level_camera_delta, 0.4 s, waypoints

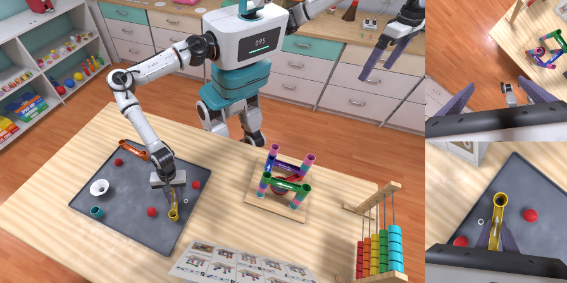R -177 871 380, 1 99 -15, -100 0 -8, 25. L 568 460 675, 0 100 0, -86 0 -50, 128. Base. Camera 899, -1 78 62, 100 2 0

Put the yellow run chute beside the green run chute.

R525438499500500500475 L500500500 B500500500
